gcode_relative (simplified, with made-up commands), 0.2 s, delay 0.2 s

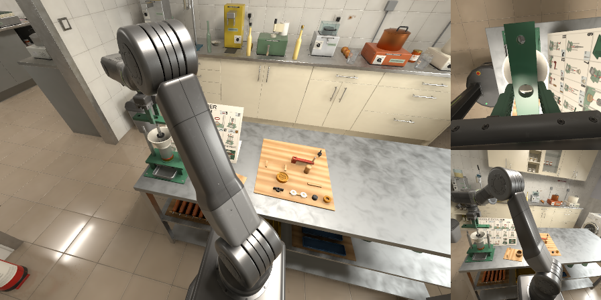R 457 449 320, 0 0 -100, 100 1 0, 37. Base. Head 13 45. Camera -90 21 762, 69 16 -71, 23 -97 0

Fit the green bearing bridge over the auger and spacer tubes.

G91 G1 X0.2 Y0.4 Z-14.2 A0.4 B0.2 C0.0 S0.0
